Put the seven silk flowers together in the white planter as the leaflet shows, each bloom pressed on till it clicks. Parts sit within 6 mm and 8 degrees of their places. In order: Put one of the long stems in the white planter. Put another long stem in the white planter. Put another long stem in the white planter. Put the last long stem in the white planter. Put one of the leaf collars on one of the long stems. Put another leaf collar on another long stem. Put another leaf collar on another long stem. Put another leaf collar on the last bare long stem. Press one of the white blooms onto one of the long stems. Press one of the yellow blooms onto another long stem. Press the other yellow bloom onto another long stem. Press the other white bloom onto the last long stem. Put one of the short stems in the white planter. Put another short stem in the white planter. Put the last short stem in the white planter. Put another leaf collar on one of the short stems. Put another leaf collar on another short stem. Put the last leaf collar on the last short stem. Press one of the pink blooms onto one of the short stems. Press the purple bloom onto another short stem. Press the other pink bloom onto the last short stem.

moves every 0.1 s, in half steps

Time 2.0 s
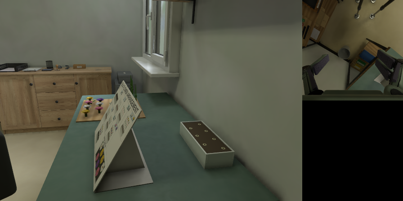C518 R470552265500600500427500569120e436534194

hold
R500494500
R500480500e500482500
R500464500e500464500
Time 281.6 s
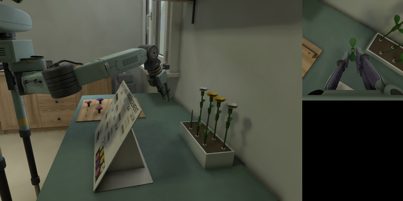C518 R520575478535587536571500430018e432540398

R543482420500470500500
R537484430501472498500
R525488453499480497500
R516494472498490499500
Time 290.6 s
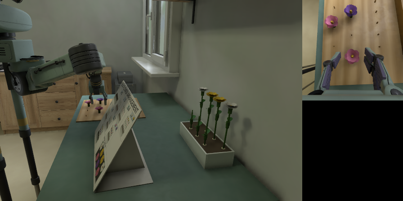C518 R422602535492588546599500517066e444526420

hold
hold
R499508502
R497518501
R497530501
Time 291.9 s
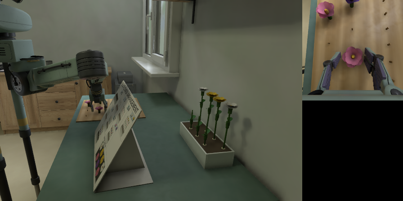C518 R421614535492588546598500518066e448532423

R500500500
R500500500500500500460
R500500500500500500460
R500500500500500500460
R500500500500500500460
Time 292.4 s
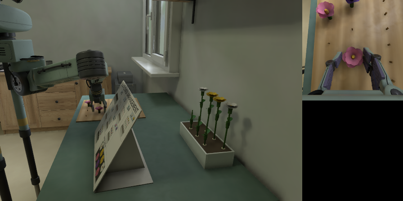C518 R421614535492588546598500518058e448532424

R500500500500500500460
R500500500500500500490
R500500500500500500490
R500500500500500500490
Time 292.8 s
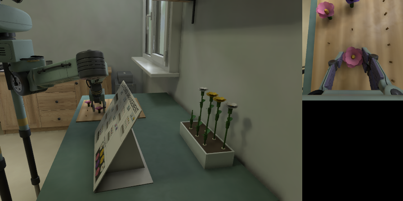C518 R421614535492588546598500518049e448532424

hold
hold
R500488500
R500476500
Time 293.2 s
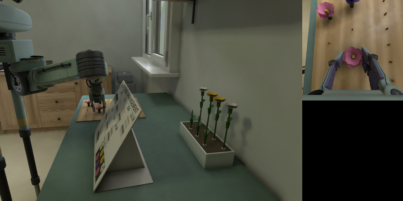C518 R421613535492588546598500518048e447531423

R503462499
R508452494
R527452488500502500500
R550456479502506501500
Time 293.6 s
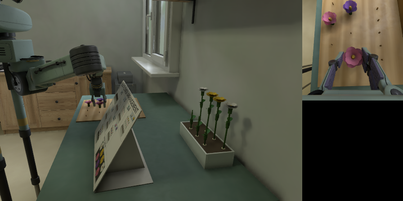C518 R424604534492588546599500517048e444527419

R569458471502510501500
R583454468500514500500
R590452466500518500500
R588454465500522500500
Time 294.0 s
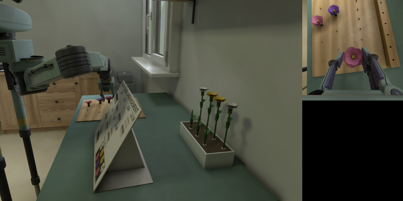C518 R441594527497588547600500507048e437527409

R586456464498526499500
R586454464498528499500
R588452465500530500500e483498481
R588454465500532500500e493512485
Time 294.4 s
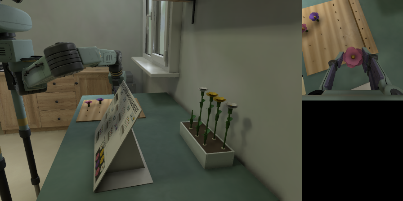C518 R458585520505588547599500489048e432526404

R588456465500534500500e492498493
R586454464499534497500e490480499
R574460469499528497500e495486502
R566466470501526498500e503508499
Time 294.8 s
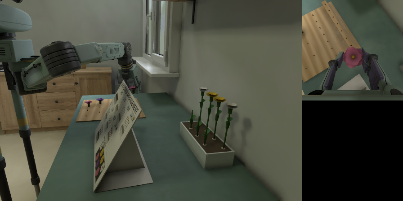C518 R478574512517588544593500463048e431525403

R558484461500524500500e499516491
R554496449498524499500e490506486
R559500434499526497500e481502481
R566500426500526500500e479500480
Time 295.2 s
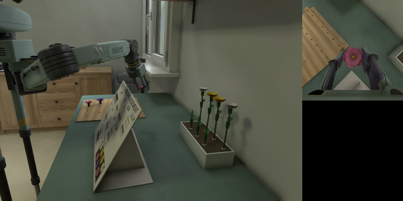C518 R491572502525588540585500447048e429527400

R572500421500526500500e482500483
R572500421498524499500
R569500422498520499500
R570500421501516498500
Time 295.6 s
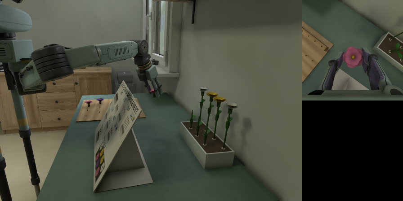C518 R507572484531588535574500433048e427528397

R569500422501512498500
R569500422498508499500
R560502430498504499500
R548502442
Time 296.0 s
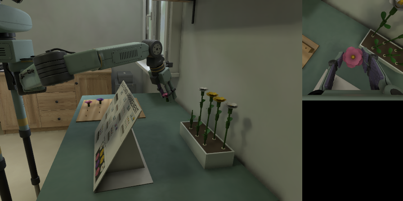C518 R522572468533588533570500428048e428531397

R533500459
R519500477
R508500488
R504498495
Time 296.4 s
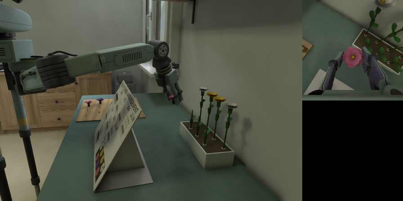C518 R527572462534588533570500428048e429533397

hold
hold
hold
R509502499
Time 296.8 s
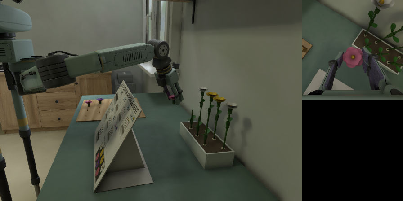C518 R527572462534588532570499428048e429533397

R522504497
R542506494500498500500
R560506491500496500500
R569508490
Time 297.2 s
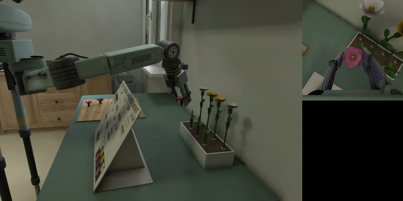C518 R536573460533588533571500430048e435535402

R567510489501498498500
R554510491
R536508493499500497500
R520510496
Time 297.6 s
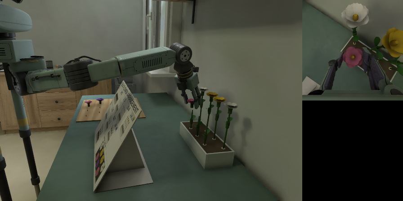C518 R548575458533588534572500431048e442538411

R509512499
R502514501
R500514500
R500512500
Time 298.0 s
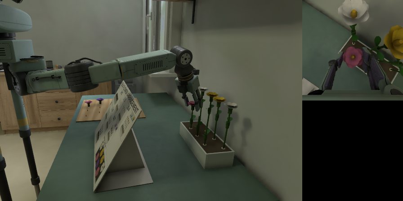C518 R548578458533588534572499430048e443539411

R500510500
hold
hold
R500500500
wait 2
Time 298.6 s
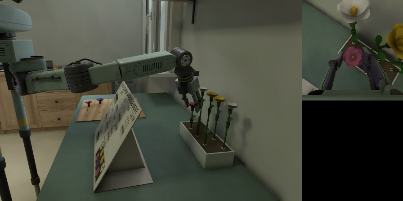C518 R548579458533588534572499430048e443540411

R500506500
R497510501
R497514501
R500516500
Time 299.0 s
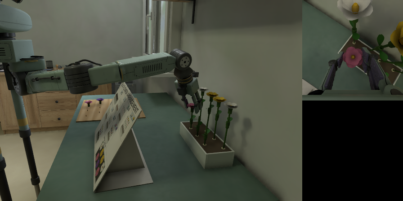C518 R548580459534588534572499430048e442540410

R501520498
R503524499
hold
R501522498
hold
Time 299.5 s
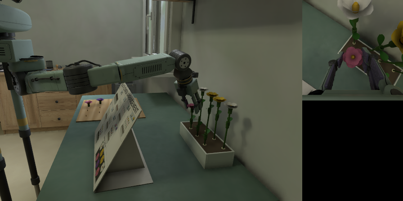C518 R548581459534587534572499430048e442541410

hold
R503504497
R506490494
R506488496
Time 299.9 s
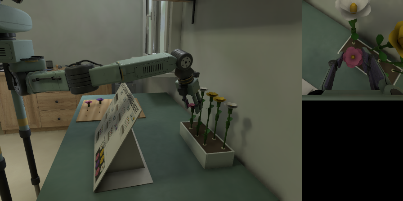C518 R549580458533588534572501430048e443541411

hold
R501500498
R501508498
R501510498
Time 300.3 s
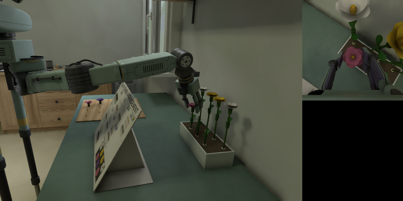C518 R549580458533588534572500430048e443540411

R501508498
hold
hold
R503502499
R503502499498500499510
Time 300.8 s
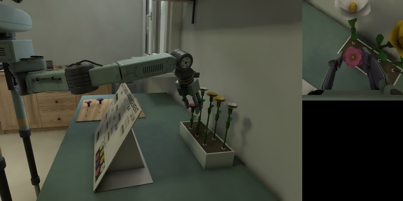C518 R549581458533588534572500430048e443541411

R501502498498500499503
R501502498498500499505
hold
R501498503498500499514
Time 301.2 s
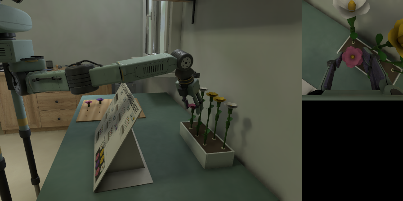C518 R549581458533588534572500430054e443541411

hold
hold
hold
R498498499
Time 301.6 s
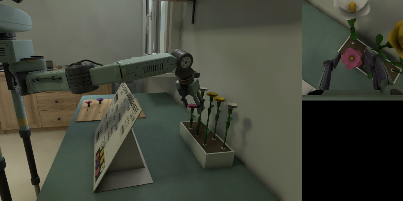C518 R549581458533588533572499430066e443540411

R497488497
R495476496
R491462495
R485456499
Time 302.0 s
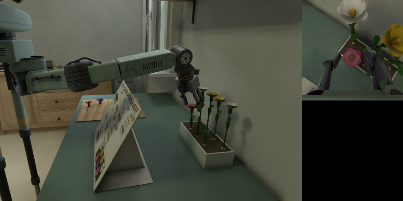C518 R548577458533588533572499430066e442538411

R471464515
R457474534
R439482553500502500500
R426484567
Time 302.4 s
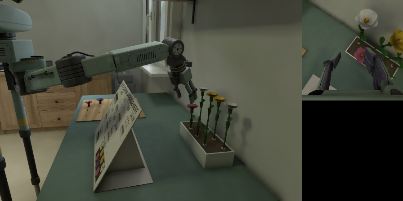C518 R539569464534588533571499430066e437533406

R419486574502502501500
R418486577502504501500
R421488576501506503500
R418488577501506503500
